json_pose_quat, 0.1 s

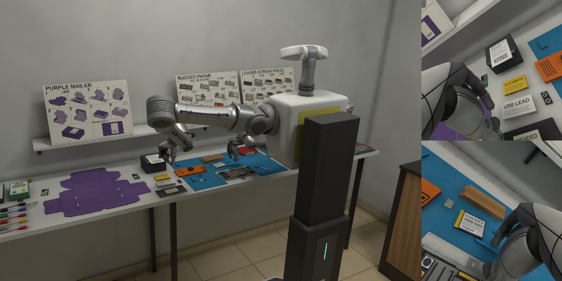R 538 51 67, -1 -1 -100, 100 -5 -1, 15, tips 16 29 123, 18 73 124, 7 47 80, -11 44 71. L 460 461 152, 0 0 -100, -97 -24 0, 5, tips 17 -36 122, 19 -66 124, 7 -47 80, -11 -43 71. Base. Camera -1085 1025 896, 83 -43 -35, -45 -89 2
{"right": {"position": [0.538, 0.051, 0.067], "rotation": [0.001, 0.724, 0.690, -0.005], "gripper": 0.015, "thumb": [0.016, 0.029, 0.123], "index": [0.018, 0.073, 0.124], "middle": [0.007, 0.047, 0.080], "ring": [-0.011, 0.044, 0.071]}, "left": {"position": [0.460, 0.461, 0.152], "rotation": [0.003, 0.788, -0.615, 0.000], "gripper": 0.005, "thumb": [0.017, -0.036, 0.122], "index": [0.019, -0.066, 0.124], "middle": [0.007, -0.047, 0.080], "ring": [-0.011, -0.043, 0.071]}, "base": [0.000, 0.000, 0.000]}

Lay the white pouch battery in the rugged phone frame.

{"right": {"position": [0.576, 0.068, 0.065], "rotation": [0.002, 0.688, 0.726, -0.001], "gripper": 0.029, "thumb": [0.014, 0.018, 0.123], "index": [0.016, 0.083, 0.124], "ring": [-0.011, 0.044, 0.070]}, "left": {"index": [0.019, -0.065, 0.124], "middle": [0.006, -0.047, 0.080]}}
